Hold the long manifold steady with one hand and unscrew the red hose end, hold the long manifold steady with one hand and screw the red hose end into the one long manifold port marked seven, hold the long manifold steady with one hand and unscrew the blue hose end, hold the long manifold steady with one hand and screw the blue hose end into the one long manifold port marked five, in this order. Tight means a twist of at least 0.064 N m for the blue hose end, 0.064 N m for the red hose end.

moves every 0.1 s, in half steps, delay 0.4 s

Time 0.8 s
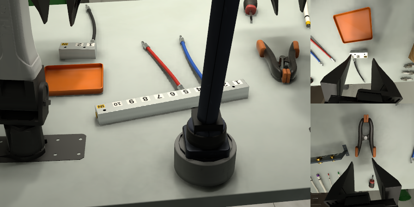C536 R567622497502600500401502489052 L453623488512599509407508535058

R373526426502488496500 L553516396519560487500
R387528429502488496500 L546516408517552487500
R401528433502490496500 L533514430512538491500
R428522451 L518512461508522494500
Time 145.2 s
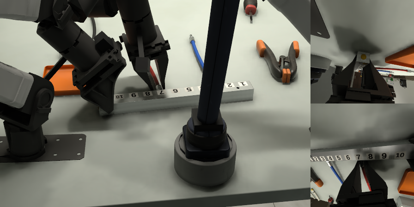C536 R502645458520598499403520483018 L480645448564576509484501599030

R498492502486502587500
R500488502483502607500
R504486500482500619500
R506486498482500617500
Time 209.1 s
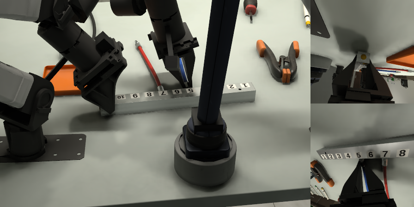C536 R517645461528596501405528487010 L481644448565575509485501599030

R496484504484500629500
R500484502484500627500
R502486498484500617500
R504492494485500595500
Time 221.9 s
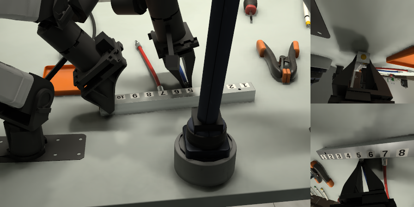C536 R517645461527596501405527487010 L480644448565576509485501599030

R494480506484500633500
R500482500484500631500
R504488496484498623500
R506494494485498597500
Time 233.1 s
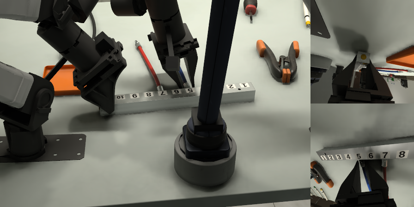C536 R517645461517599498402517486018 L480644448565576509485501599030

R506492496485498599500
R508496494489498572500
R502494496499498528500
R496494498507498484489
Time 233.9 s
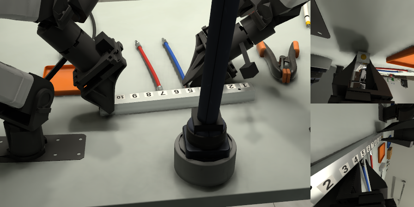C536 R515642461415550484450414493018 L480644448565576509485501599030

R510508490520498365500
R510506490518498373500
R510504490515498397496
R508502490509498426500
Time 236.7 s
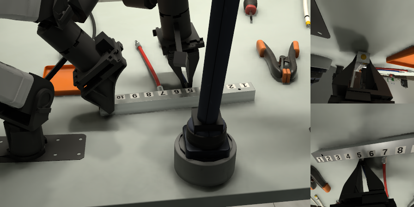C536 R516645461517599500402517487010 L480644448565576509485501599030

R496486504484502623500
R496482504484500635500
R500484498484500631500
R502488494482498623500
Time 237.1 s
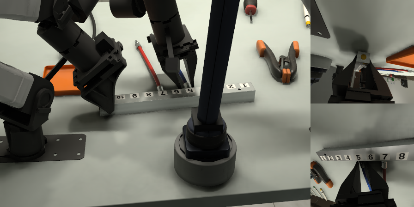C536 R517645460518598498403517486018 L480644448565576509485501599030

R504494494485498599500
R506496496488498574500
R504496498494498544500
hold
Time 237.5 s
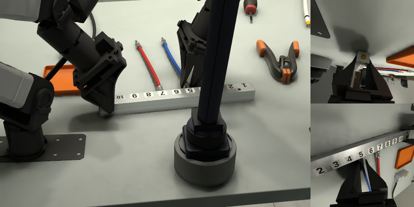C536 R515643462446583489417445490018 L480645448565576508485501599030

hold
hold
R500502498503500482489
R498500496508500460500
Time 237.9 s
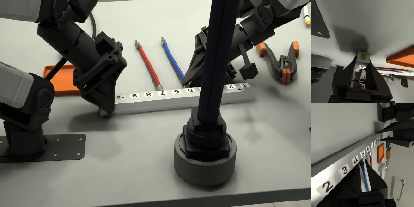C536 R515643461413547484453412494018 L480644448565576509485501599030

R498500498513500431500
R500504494517498405500
R504508492518498381500
R508510492520498365496
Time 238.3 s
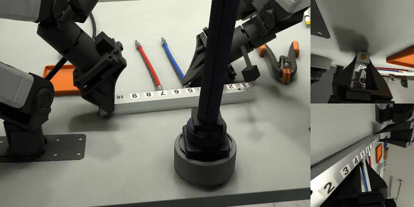C536 R515643461413547484453412494016 L480644448565576509485501599030

R510510492520498365500
R510508490518496375500
R510506492515496397504
R508504492512496424500
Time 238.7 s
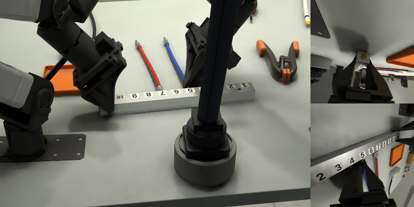C536 R515644461447584489417446489010 L480644448565576508485501599030

R504502494503498472500
R500500496495498518510
R496498496489498562508
R494492500485500595500
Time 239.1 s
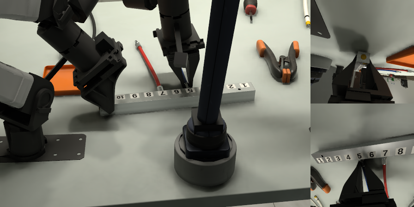C536 R516645461517598499402517487010 L480644448565576509485501599030

R496484504484502621500
R496480504484500635500
R500484500484500633500
R504488496482498621500
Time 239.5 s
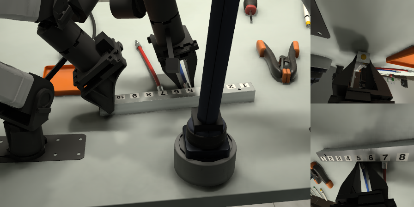C536 R517645460518598498403517486018 L480644448565576509485501599030

R506494494485498597500
R506496494489498570500
R502494496499498528500
R498498498507498484489
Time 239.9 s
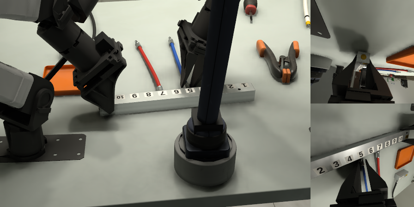C536 R515643462454588490412453489018 L480645448565576508485501599030

R500504496511498440500
R500504492514496407500
R502510490516498379500
R506512490518498365496
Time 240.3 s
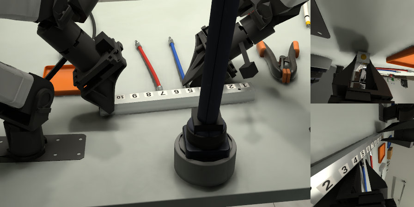C536 R515642461416551485449414494018 L480644448565576509485501599030

R508510490518498365500
R511510488518498373500
R511508488515498397500
R509506488510498426500
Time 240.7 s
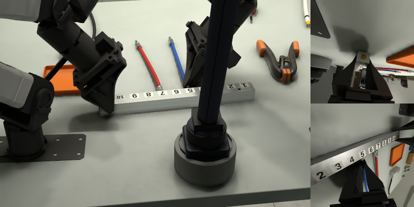C536 R515643461447584489416446489010 L480644448565576508485501599030

R504504490501498472500
R500502492493498518510
R498500492487498561508
R496496494484498593500
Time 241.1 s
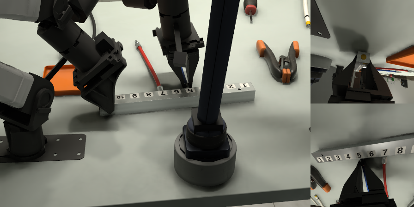C536 R516645461517599499402517487010 L480644448565576509485501599030

R496488502484500621500
R496482506484502635500
R500484502484500635500
R504486496482500623500
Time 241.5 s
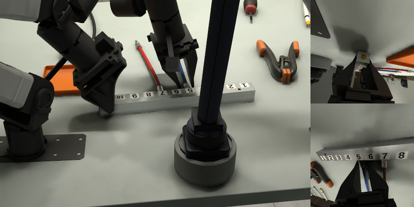C536 R516645460517598498402517486018 L480644448565576509485501599030

R506494494485498597500
R508496494489498568500
R502494498499496526500
R496496498507498484489
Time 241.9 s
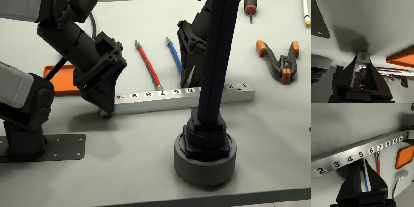C536 R515643462454588490412453489018 L480645448565576508485502599030

R498504494511498440500
R500506492514498407500
R504510490518498381500
R507512488518498365496
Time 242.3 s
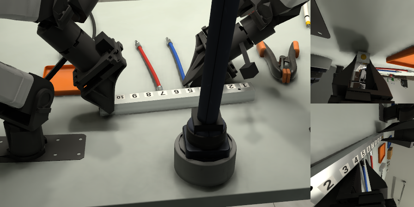C536 R515642461415551485449414493018 L480644448565576509485501599030

R511512486518498365500
R511512486518496371504
R513510487515498395500
R511508486510498422500
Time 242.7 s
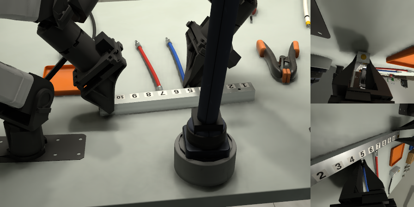C536 R515643461447584489417446489010 L480644448565576508485501599030

R507504488501498472500
R502502492493500518510
R500502492485498559508
R496494496483500595500
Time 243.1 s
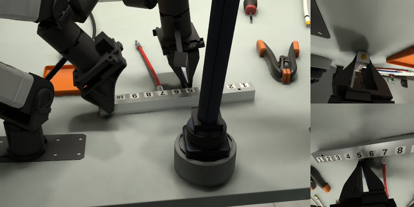C536 R516645461517599500402517487010 L480644448565576509485501599030

R496484504484500621500
R496480504484500635500
R500484500484500633500
R504488496482500621500
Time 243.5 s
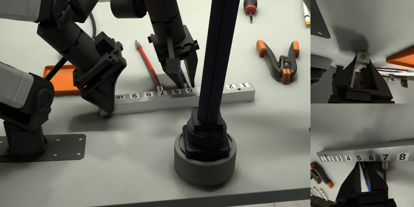C536 R517645460518598498403517486018 L480644448565576509485501599030

R506494496485498597500
R506496498489498572500
R502498500494498544500
hold
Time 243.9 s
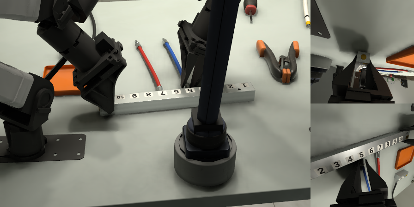C536 R515643461446583489417445490018 L480645448565576508485501599030

hold
hold
R500500496503500484489
R496498494508498464500
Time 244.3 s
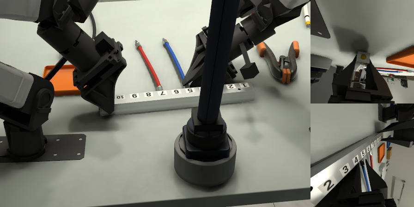C536 R516643461414548484452412494018 L480644448565576509485501599030

R496498496513498433500
R498502492517498405500
R502508490520498379496
R506510490520496365500
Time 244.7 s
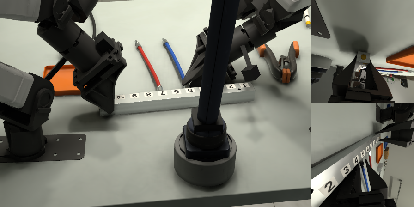C536 R516643461414548484453412494011 L480644448565576509485501599030

R511510488518496365504
R511510488518496373500
R511508488515496397500
R509506488510498424500
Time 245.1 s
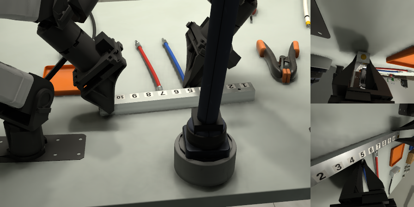C536 R515644461447584489417446489010 L480644448565576508485501599030

R506502490501498472500
R502500494493500518510
R498500492487498563508
R496494498485500597500
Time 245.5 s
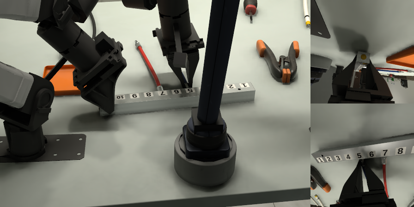C536 R516645461517598500402517487010 L480644448565576509485501599030

R494484504484500623500
R494480506484500635500
R500484500484498633500
R504488496482498623500
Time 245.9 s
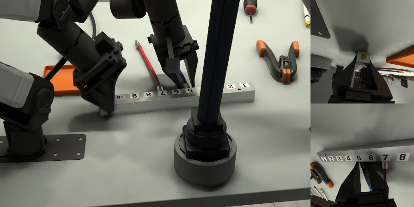C536 R517645460518598498403518486019 L480644448565576509485501599030

R506494494483498597500
R506494494489498570500
R500494496499498526500
R498498496507498484489
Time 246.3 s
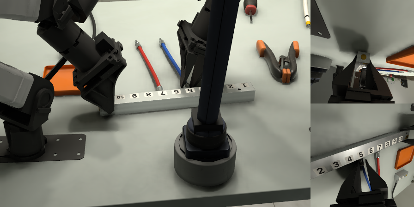C536 R515643462446583489417445489018 L480645448565576508485501599030

R498504494511498440500
R498504492514498407500
R502508490518498381500
R506510490520498365496
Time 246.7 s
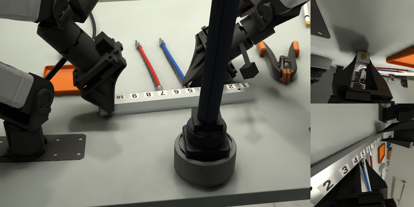C536 R515642461415551484450414493018 L480645448565576509485501599030

R509510488518498365500
R511510488518498373500
R511508488515498395500
R509506488510498424500
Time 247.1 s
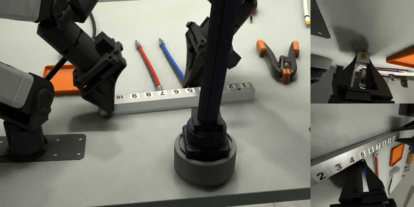C536 R515644461447584489417446489010 L480645448565576508485501599030

R504504492501498474500
R500502494493498518510
R496500492487498561508
R496496496483500595500
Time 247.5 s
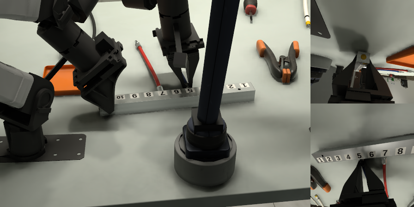C536 R516645461518598500402517487010 L480644448565576509485501599030

R496486504482500623500
R496480506484500635500
R500482500484500633500
R504488494484500621500
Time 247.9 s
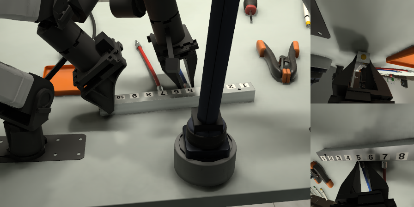C536 R516645460518598498403517486019 L480644448565576509485501599030

R506494494485498597500
R506498494489498572500
R500494496499496528500
R496496496507498484489
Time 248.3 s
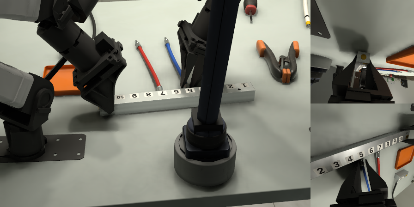C536 R515643461446583489417445490018 L480645448565576508485502599030

R498502496511498440500
R502506494515500405500
R504508492518498381500
R506510490520498365500
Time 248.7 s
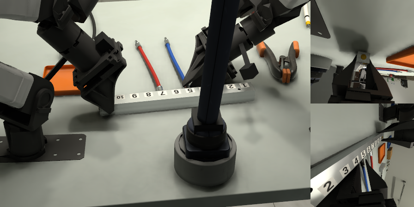C536 R515643461415551485450414493018 L480645448565576509485501599030

R510510490518498365496
R510508490518498373500
R511506488515498397500
R509504488510498424500
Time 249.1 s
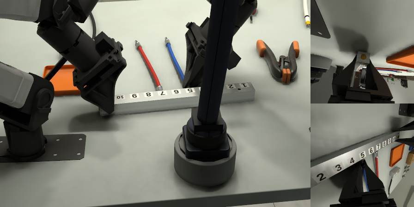C536 R515644461447584489417446489010 L480644448565576508485501599030

R504502492501498472500
R500500494493500518510
R496498494487498561508
R494496496483498595500
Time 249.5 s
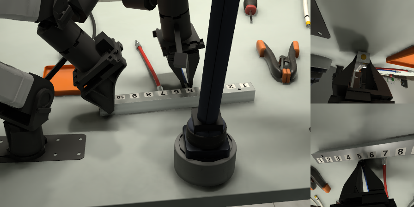C536 R516645460517599499402517487010 L480644448565576509485501599030

R494488502484500621500
R496484504484500635500
R500482500484500633500
R502486496482498623500
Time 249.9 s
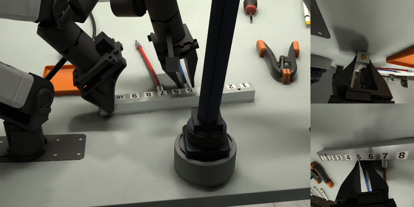C536 R517645460517599498402517486018 L480644448565576509485501599030

R504494494485498599500
R506498496488498574500
R504498498494498544500
hold
